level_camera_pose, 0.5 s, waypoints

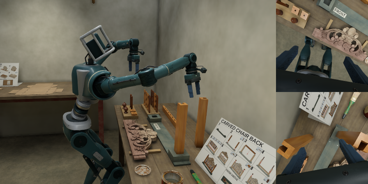R 342 329 1167, 19 97 -17, -65 0 -76, 80. L -28 265 1553, 0 100 0, 43 0 -90, 110. Base. Camera 1419, 1 27 96, 100 -2 0
R585582542519597483435500424080 L493566638500600500543500410110 B500500500

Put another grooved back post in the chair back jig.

R604585560525597497490500401080
